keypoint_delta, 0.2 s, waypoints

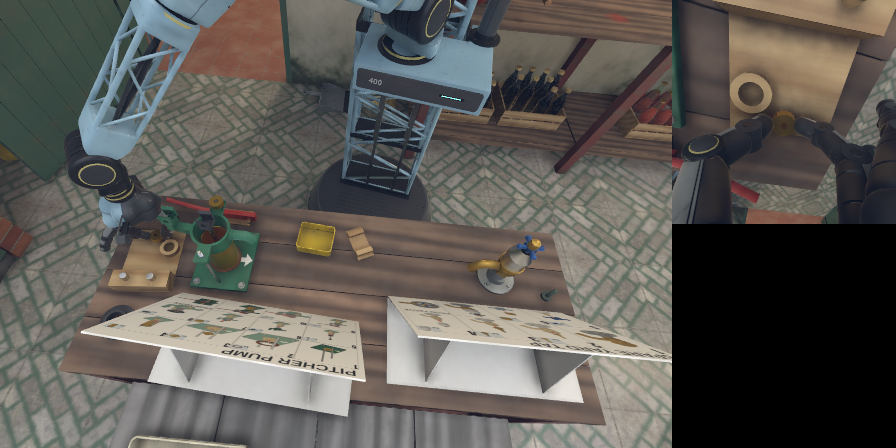R -423 752 407, -3 100 0, -99 -3 -11, 23, tips 0 -24 175, 30 109 169, 0 21 177, -30 109 169. Base. Camera 780, 4 86 51, 100 -5 0

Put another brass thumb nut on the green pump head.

R500500500485499498515500502t500522491i500492505m500466484r500492505 B500500500
